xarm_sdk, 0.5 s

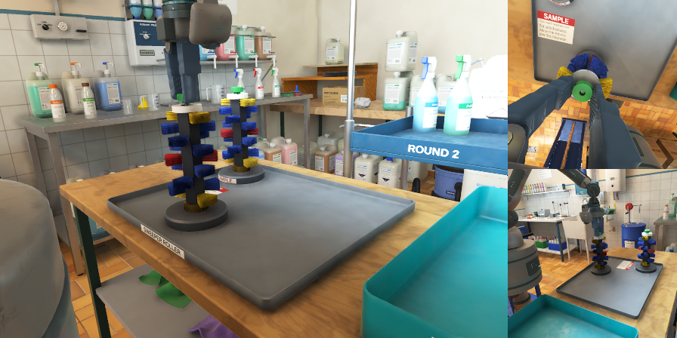R 569 87 263, 1 0 -100, -46 -89 0, 31. Camera 15 -298 303, 87 41 -28, 41 -91 -4
arm.set_servo_cartesian([569.0, 87.2, 263.0, -179.9, -0.5, -27.4])
arm.set_gripper_position(291)

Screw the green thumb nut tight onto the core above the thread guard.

arm.set_servo_cartesian([563.2, 91.7, 262.7, -179.3, -0.2, -51.6])
arm.set_gripper_position(255)
